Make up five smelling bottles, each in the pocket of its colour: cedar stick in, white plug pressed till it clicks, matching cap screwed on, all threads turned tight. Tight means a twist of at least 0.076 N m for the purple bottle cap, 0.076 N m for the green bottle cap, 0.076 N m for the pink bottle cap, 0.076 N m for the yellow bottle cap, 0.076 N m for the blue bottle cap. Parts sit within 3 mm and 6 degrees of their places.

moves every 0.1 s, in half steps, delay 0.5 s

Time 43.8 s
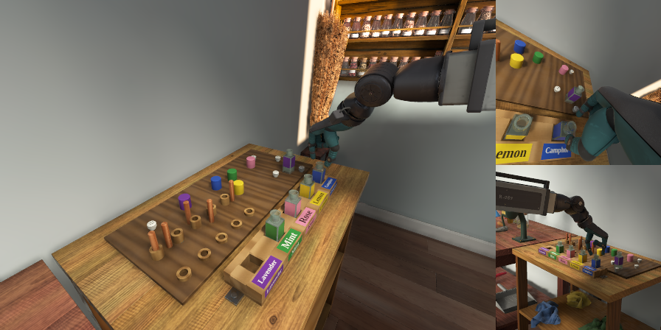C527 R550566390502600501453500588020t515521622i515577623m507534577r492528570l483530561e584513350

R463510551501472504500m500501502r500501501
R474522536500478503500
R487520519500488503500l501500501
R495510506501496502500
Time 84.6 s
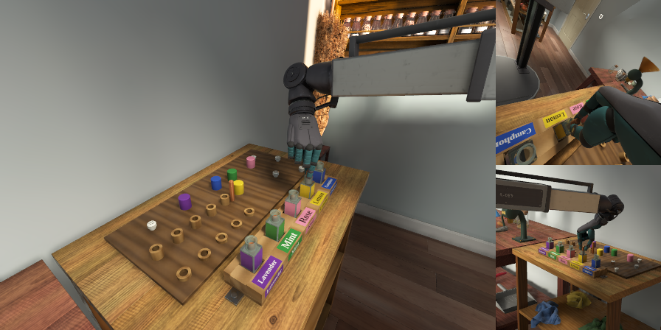C527 R538568373500600498493498400000t516542622i516563622m507533571r492529564l483531557e554515385

Rt500495500i500505501m500500501r500500501l500500501
R491484501499504498500t499487499i499510500m500500503r500500503l500500502
R481462501500510500500t499486500i499513500m499502510r500499506l500500505
R455464503500520500500t500489500i500507500m499501507r499502509l500500507
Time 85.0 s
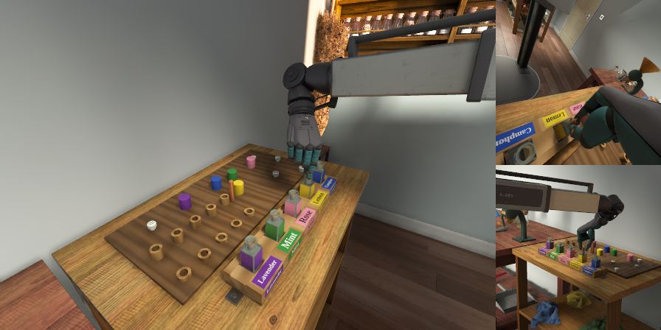C527 R538568374500600498494498400000t516540622i516565623m507533570r492529564l483531557e553515385

R426482504502530499500i500501499m499500508l500501510
R409496504502536499500i500497500m500501506r499503507l500501509
R406502503501538502500t500499500i500496500m500501505r500501503l500500502
R407506505501538502500r500500502l500501502
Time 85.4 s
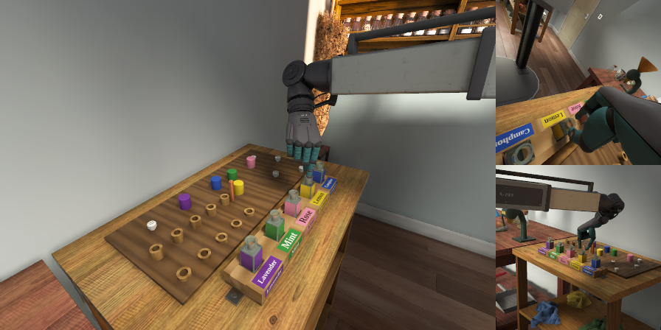C527 R536564374501600498491498400009t515529622i515574623m507533574r492529568l483531559e553512386

R409510504501536502500i500497500m500501503l500501502
R408514502501536502500m500501502r500500501l500501503
R408516502503538500500m500501502
R424522503503532500500m500501501
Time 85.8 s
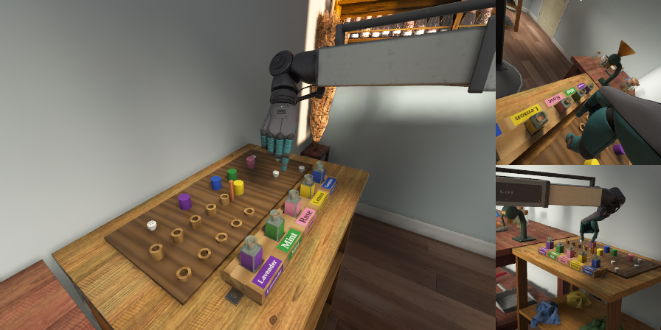C527 R521561374501600498470499405015t515524622i515574623m507534582r491531577l483532568e545510386

R444530504501526502500
R467526502501516502500
hold
hold
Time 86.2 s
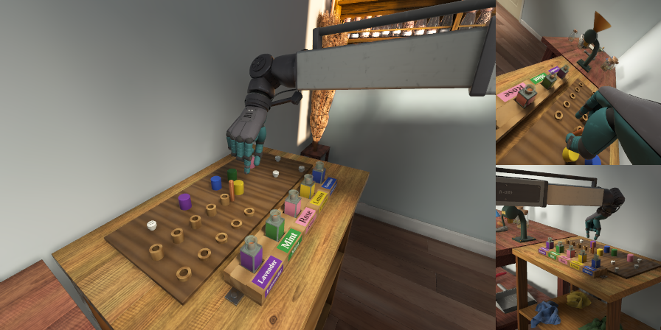C527 R501563375501600499445499417014t515524622i515571623m507535586r491531578l482532570e534511386

hold
R501510502500502503500i500497500
R501520502t500504500i501492499
R501522502501500502500t500505500
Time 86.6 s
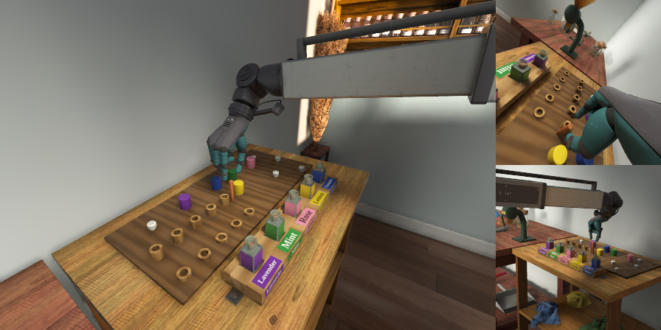C527 R491568375501600499432500426015t515524622i515571623m507536586r491531579l482532570e526515384

R501522502i500495499
R500518500t500504500i500499500
R500512500t500504500i500501500
Rt500504500i500501500
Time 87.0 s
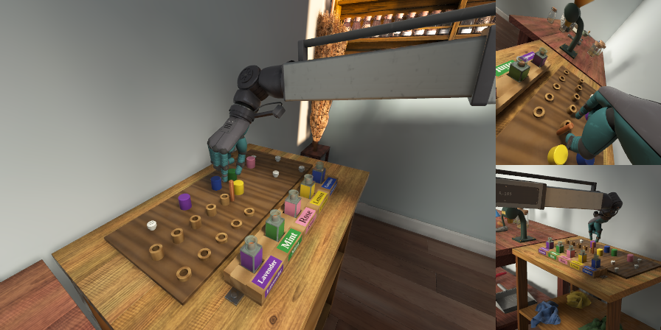C527 R491570375500600499432499427013t515524622i515568623m507536586r491531579l482532570e527517383

Rt500505500i500499500
Rt500505500i500501500
Rt500505500
Rt500504500i500499500
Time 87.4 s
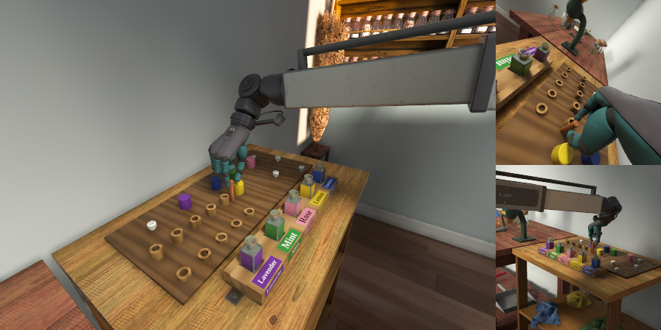C527 R491574375499600500432500427005t515530622i516564622m507536586r491531579l482532570e527521383

Rt500504500i500501500
Rt499504500
Rt500504500i500499500
Rt500505500i499500500
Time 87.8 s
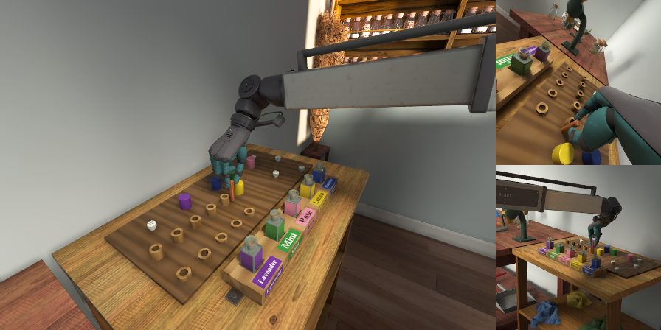C527 R491574375499600500432500427000t515535622i516564622m507536586r491531579l482532570e527521383

hold
Rt500503498i500501500
Rt500507496i500496499m500499498r500500497l500500499
Rt501511494i502491498m500498496r500499496l501499496
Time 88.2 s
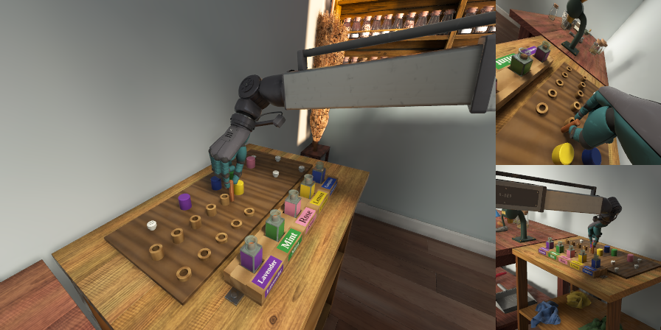C527 R491574375499600500432500427000t515539622i516565622m507536587r491531579l482532570e527521383

Rt501512495i502490498m500498496r500499496
Rm500498496r500499496l502499496
Rt500510496i501491498m500498496r500499496l501499496
Rm500498496r500499496
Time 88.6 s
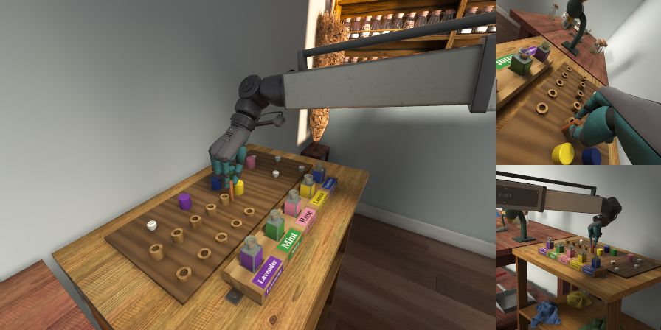C527 R491574375499600500432500427000t516540622i515565623m507536586r491531578l482532570e527521383

Rm500498496r500499496l501499496
Rm500498496r500499496l501500496
R501498502
R505486504500498500500m500499496r500499496l500500498
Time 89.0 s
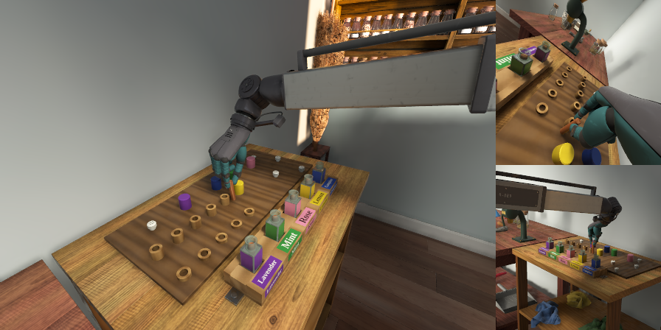C527 R491574375499600500432500427000t516541621i516564622m506535583r492530574l484531564e527521383

R514472505500494500500
R541462512500488500500m500499496r500500496l500500498
R570458518500480500500m501499496r500500496l500501499
R590460522499476498500
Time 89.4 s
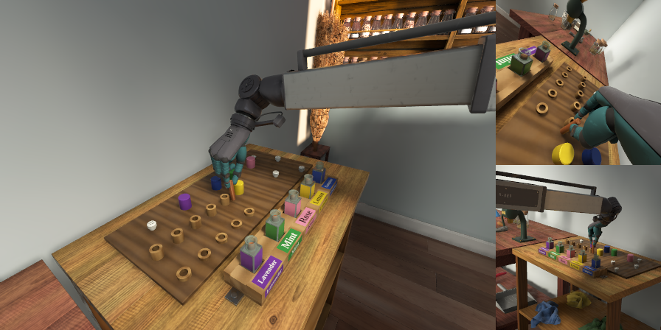C527 R491574375499600500432500427000t516541621i516564622m506534581r492529570l484530559e527521383

R598462526499476498500m500499496r500500497
R599464527499474498500m500499496
R600466526499474498500
R602468528499474498500t501510496m500499496
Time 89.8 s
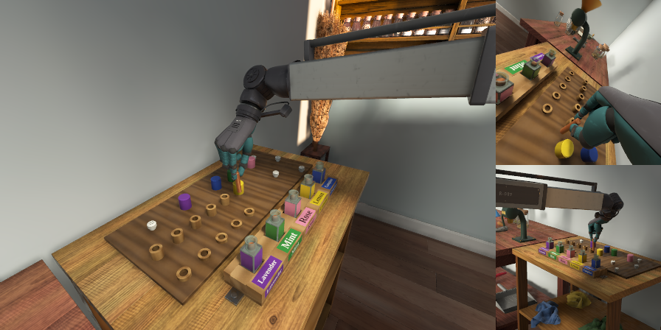C527 R497568377499600500437500422000t516541621i516564622m506534578r492528567l484530557e530516385

R602468528500474497500
R603470527500474497500
R599476525499474498500
R581492523499478498500
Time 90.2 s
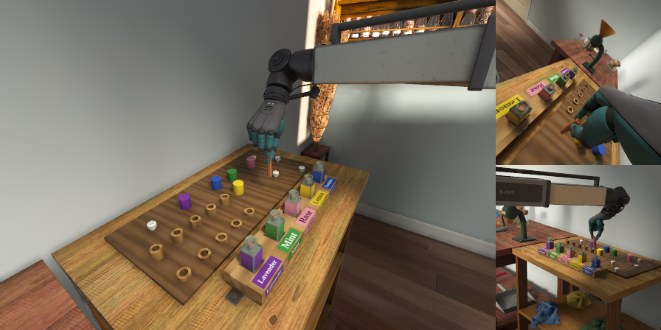C527 R518560382499600500452500412000t516541621i516564622m507533573r492528565l483531557e545509390

R556508516500486497500
R529512509500492497500
hold
hold
